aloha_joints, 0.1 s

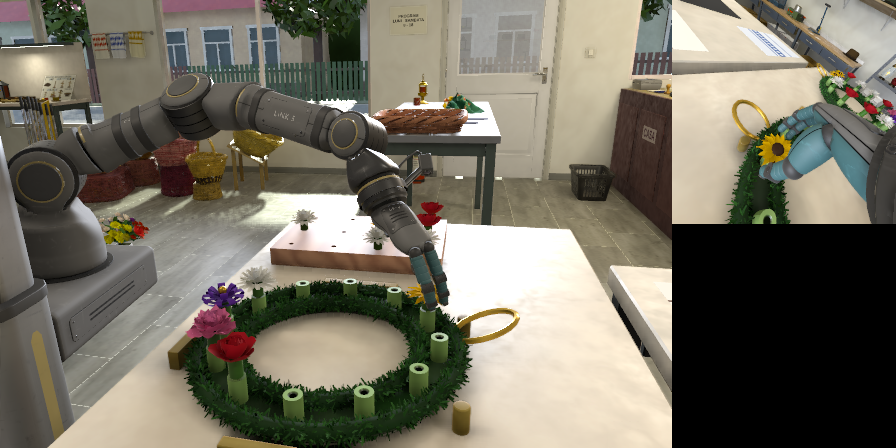R joints 64 65 -65 65 36 43 59, -70 -612 40, 9 -29 -95, -95 -30 0, 52, tips 12 5 105, 19 69 106, 2 70 106. Torso joints 522. Base. Camera -664 -597 317, 94 16 -31, 16 -99 -3
[1.110, 1.130, -1.129, 1.133, 0.636, 0.758, 1.026, 0.64, 0.012, 0.005, 0.105, 0.019, 0.069, 0.106, 0.002, 0.070, 0.106, 0.522, 0.000, 0.000, 0.000]

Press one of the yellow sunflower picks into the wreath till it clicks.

[1.109, 1.101, -1.145, 1.114, 0.621, 0.798, 1.024, 0.68, 0.012, 0.005, 0.105, 0.019, 0.072, 0.106, 0.002, 0.073, 0.106, 0.522, 0.000, 0.000, 0.000]
